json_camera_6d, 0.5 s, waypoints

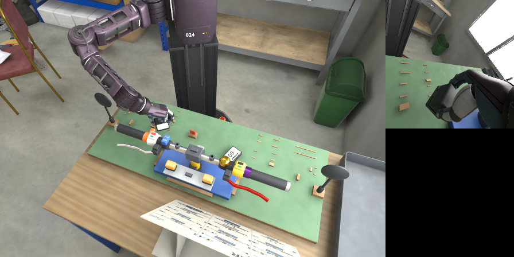R -125 -29 997, 6 63 77, 96 -26 14, 48, tips 13 9 105, 19 69 105, 4 69 105, -8 34 49, -18 33 44. Base. Camera 1725, -5 -59 -80
{"arm": {"position": [-0.125, -0.029, 0.997], "rotation": [-0.290, -0.731, 0.617, 0.955, -0.260, 0.141], "gripper": 0.048, "thumb": [0.013, 0.009, 0.105], "index": [0.019, 0.069, 0.105], "middle": [0.004, 0.069, 0.105], "ring": [-0.008, 0.034, 0.049], "little": [-0.018, 0.033, 0.044]}, "base": [0.000, 0.000, 0.000]}

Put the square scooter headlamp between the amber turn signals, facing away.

{"arm": {"position": [-0.048, -0.030, 0.894], "rotation": [-0.063, -0.725, 0.685, 0.997, -0.081, 0.006], "gripper": 0.033, "thumb": [0.016, 0.048, 0.093], "index": [0.018, 0.049, 0.101], "middle": [0.004, 0.048, 0.099], "ring": [-0.009, 0.035, 0.047], "little": [-0.018, 0.034, 0.043]}, "base": [-0.001, 0.000, 0.000]}
